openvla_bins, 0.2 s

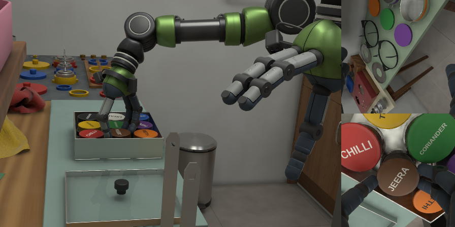R -122 39 1133, -6 95 30, 58 -22 78, 51, tips 0 -35 145, 12 33 146, -12 33 146. L 109 23 523, -59 78 -21, 52 57 64, 126, tips 0 75 145, 12 -74 147, -12 -74 147. Base. Camera 457, 7 -95 -30

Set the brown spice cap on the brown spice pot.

128 128 128 128 128 128 109 128 123 128 128 133 128 128 133 128 128 128 128 128 128 128 255 128 128 128 128 128 128 128 128 128 128 128 128
